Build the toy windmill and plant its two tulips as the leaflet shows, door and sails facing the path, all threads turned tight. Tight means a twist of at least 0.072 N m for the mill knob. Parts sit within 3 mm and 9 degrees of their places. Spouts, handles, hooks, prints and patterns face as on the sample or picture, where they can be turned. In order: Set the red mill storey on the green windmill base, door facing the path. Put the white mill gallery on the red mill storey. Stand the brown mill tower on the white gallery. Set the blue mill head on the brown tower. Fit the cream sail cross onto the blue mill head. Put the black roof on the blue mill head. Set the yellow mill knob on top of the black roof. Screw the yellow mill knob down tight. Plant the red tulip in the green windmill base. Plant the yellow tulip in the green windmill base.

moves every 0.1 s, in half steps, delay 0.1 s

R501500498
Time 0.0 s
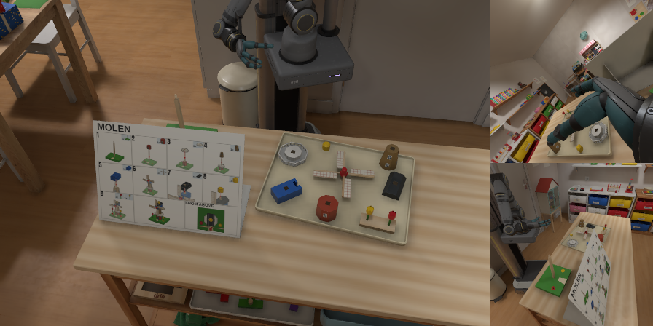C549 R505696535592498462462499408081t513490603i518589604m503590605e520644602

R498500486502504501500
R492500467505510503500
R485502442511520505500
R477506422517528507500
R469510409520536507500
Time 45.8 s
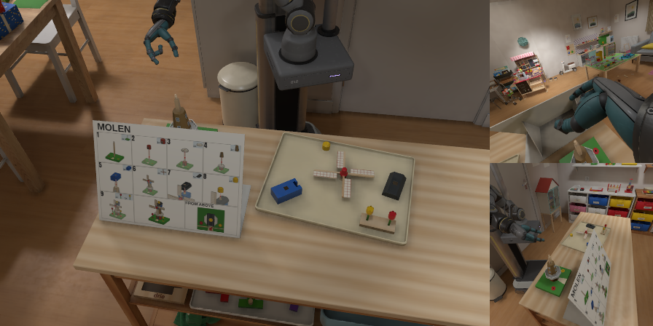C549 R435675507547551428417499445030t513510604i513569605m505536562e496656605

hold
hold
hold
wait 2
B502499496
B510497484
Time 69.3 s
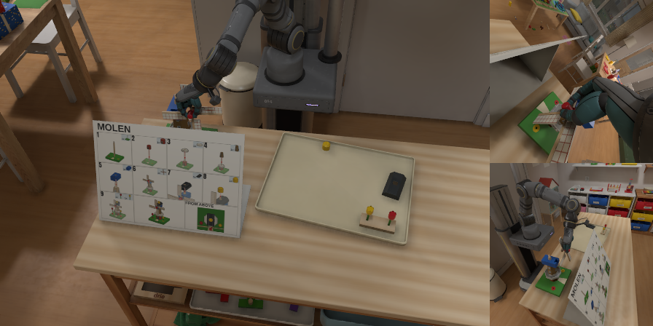C549 R448707483502599511401501513003t514529604i513552605m506538553e504650551

R420510516524508497500
R445518512514506500500
R471514506
hold
hold
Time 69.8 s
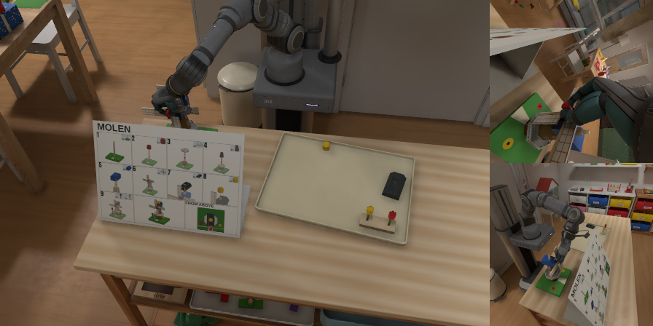C549 R434710486505597526402500519003t514529604i513552605m506538553e494660542

hold
hold
hold
R501500498
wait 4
R500500500501500498500
hold
hold
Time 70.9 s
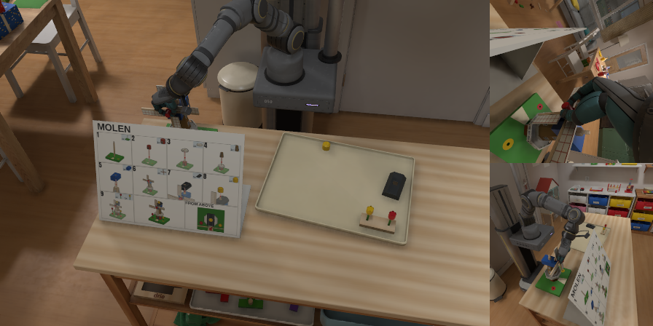C549 R434710486505597526402500519003t514529604i513552605m506538553e495660541

hold
R502500501502498501500
R502502501502496504500
R503504502504496505500
R503506502504496505500
R503506502505498503500
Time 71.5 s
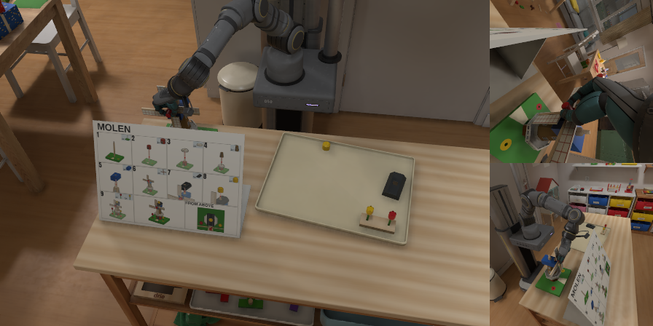C549 R435710486502596527401498517003t514529604i513552605m506538553e495660542

R502506501505498503500
R502512501
R501518498
R500524500t501515495i502484494
R500526500
